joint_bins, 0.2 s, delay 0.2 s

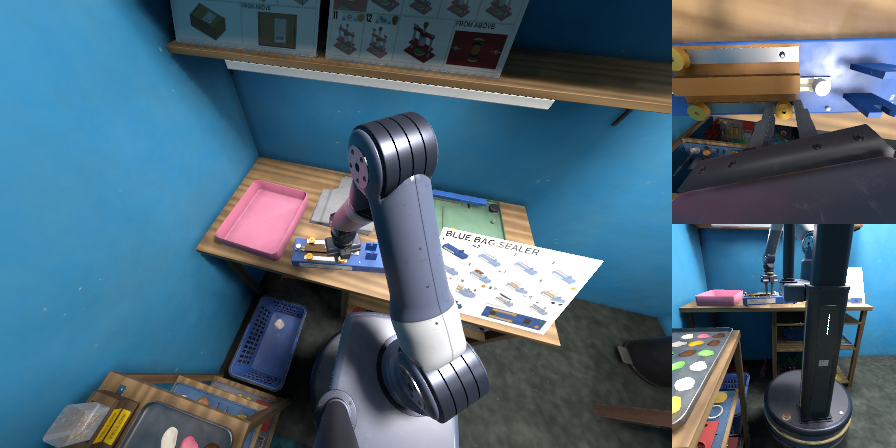R joints -38 49 105 0 26 -167, 357 235 867, 0 0 -100, 42 -91 0, 30. Torso joints 591. Base. Head 14 56. Camera 10 172 1605, 54 13 -83, 24 -97 0

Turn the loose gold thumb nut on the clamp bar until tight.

127 128 129 125 127 222 0 128 128 128 128 128 128
